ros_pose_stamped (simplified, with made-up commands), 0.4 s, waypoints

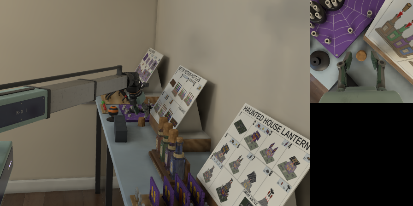R 701 940 871, 35 35 -87, 70 -71 0, 53. Base. Camera 315 -989 1429, 22 94 -25, 98 -21 5
pose: {position: {x: 0.7010, y: 0.9399, z: 0.8713}, orientation: {x: -0.893, y: -0.368, z: -0.239, w: 0.097}}
gripper: {position: 0.0530}
base: {forward: 0.0000, left: 0.0000, turn_left: 0.000}

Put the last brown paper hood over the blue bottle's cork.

pose: {position: {x: 0.7012, y: 0.9402, z: 0.8388}, orientation: {x: -0.893, y: -0.368, z: -0.239, w: 0.097}}
base: {forward: 0.0000, left: 0.0002, turn_left: 0.000}
